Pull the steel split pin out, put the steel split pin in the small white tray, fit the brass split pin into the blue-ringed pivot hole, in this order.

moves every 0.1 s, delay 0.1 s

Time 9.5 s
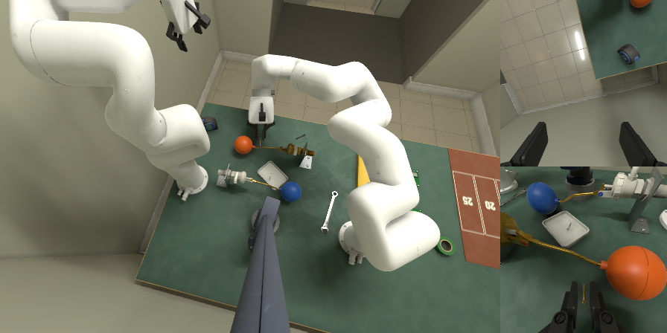C568 R511686355500567426400500500016e565610319 L446627421508600502453506412089e446555313

hold
hold
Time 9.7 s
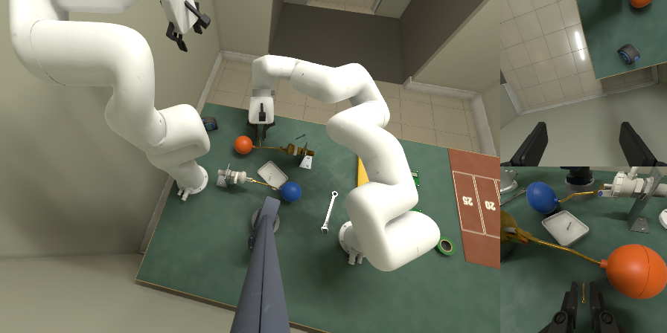C568 R510686356500567426400500500016e565610319 L446627421508600502453506412089e446555313

hold
hold
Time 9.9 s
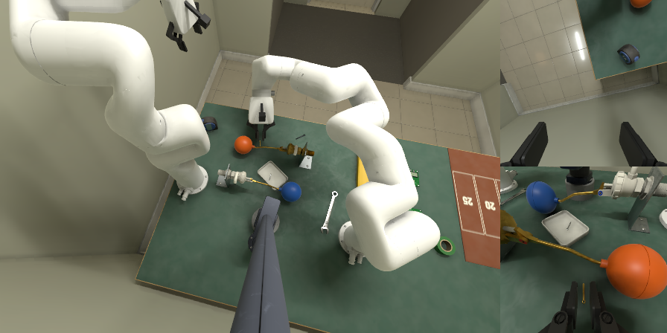C568 R511686356500567426400500500016e565611319 L446627421508600502453506412089e446555313

R500507499500498500500
R500512498500497500500
R500515497
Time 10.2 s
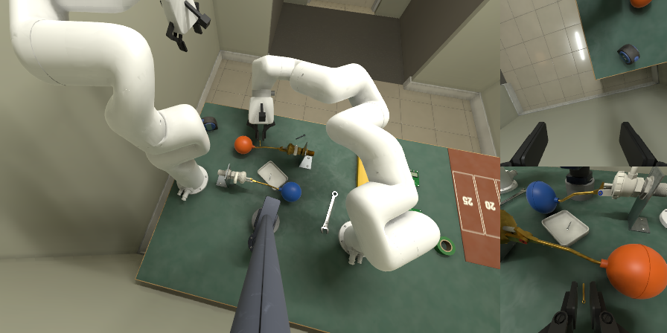C568 R511687356501567426400500499016e564612320 L446627421508600502453506412089e446555313

R500510499
R500506501
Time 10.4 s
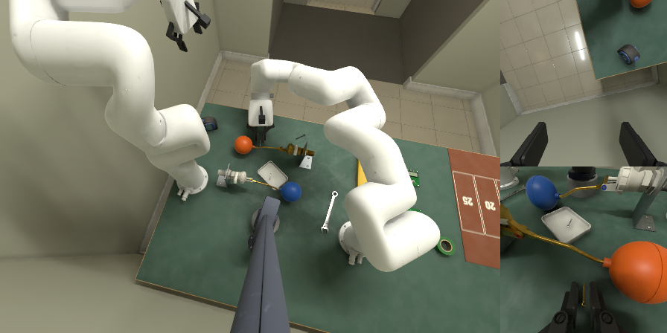C568 R510690355502567426400500497016e564613320 L446627421508600502453506412089e446555313

R500505500
R500503500
